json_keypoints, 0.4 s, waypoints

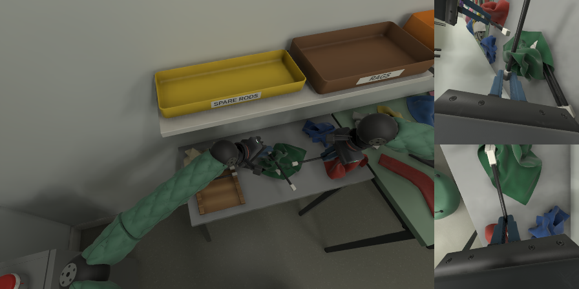R 681 -232 87, 17 17 -97, 98 1 17, 7. L 745 -31 95, 18 -83 -53, -11 52 -85, 15. Base. Camera 417 211 748, 52 -9 -85, -21 -98 -3
{"right": {"points": [660.3, -252.9, 203.5, 667.5, -232.1, 84.8, 694.1, -231.9, 89.6]}, "left": {"points": [724.2, 67.9, 159.2, 743.5, -22.1, 80.2, 747.3, -40.6, 110.0]}, "base": [0.0, 0.0, 0.000]}

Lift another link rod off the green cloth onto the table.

{"right": {"points": [706.5, -357.0, 176.1, 706.8, -334.5, 57.5, 733.1, -333.4, 60.8]}, "left": {"points": [724.2, 67.8, 159.2, 743.8, -24.1, 83.4, 746.8, -38.7, 106.9]}, "base": [-0.1, 0.0, 0.000]}
